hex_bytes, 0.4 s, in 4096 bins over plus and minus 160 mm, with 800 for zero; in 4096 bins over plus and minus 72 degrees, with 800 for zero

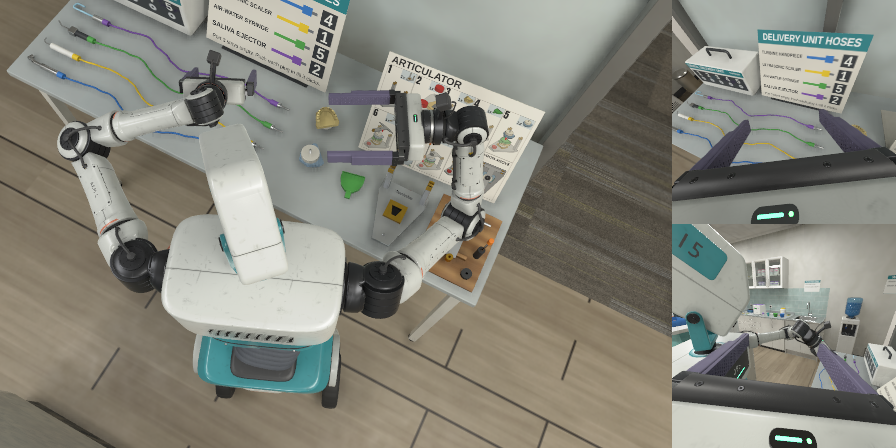R 41 916 552, -100 7 1, 2 14 99, 128. L -214 1131 819, 1 64 77, 100 0 -1, 128. Base. Camera 1426, 5 93 36, 100 -5 0

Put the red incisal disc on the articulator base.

80080080080080080000080080080080080080000080080066F
